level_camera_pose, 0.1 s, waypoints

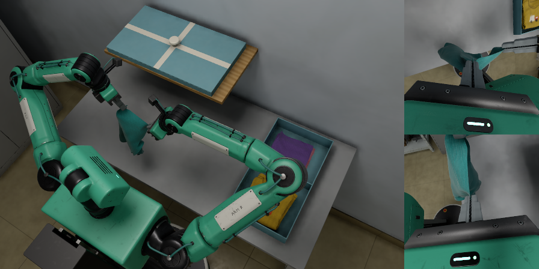R -269 1088 675, -60 72 34, 50 1 87, 2. L -370 1038 734, 30 95 -7, 55 -23 -80, 2. Base. Camera 1452, -7 86 50, 100 8 0
R433772419440572534550501587002 L408759434530595493555477420002 B500500500

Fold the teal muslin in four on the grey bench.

R428772418440573534550501587000 L402761434527596491563475426000
